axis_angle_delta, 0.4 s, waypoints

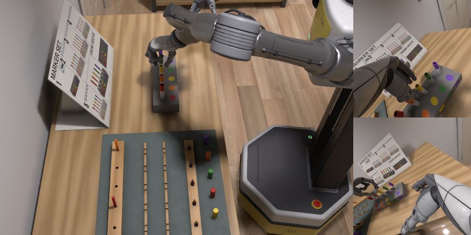R 526 -188 139, -2 91 -43, 91 -16 -38, 104, tips 9 -10 133, 25 112 135, 6 113 135, -11 113 131. L 650 67 139, 6 -1 -100, -98 19 -6, 22, tips 15 -31 134, 26 -70 135, 7 -70 135, -11 -43 71. Base. Camera 460 1104 1145, 8 -62 -78, -99 -13 0

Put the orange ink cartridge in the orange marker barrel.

right position: 0.0 0.1 0.0; rotation: -0.79 -0.62 -0.03 0.1; index: 0.0 0.0 0.0; middle: 0.0 0.0 0.0; ring: 0.0 0.0 0.0
left position: 4.3 13.9 1.1; rotation: -0.01 0.11 0.99 11.3; gripper: 2.3; thumb: 0.0 0.0 0.0; index: 0.0 -0.1 0.0; middle: 0.0 0.1 0.0; ring: 0.0 0.0 0.0
base: 0.0 0.0 0.0
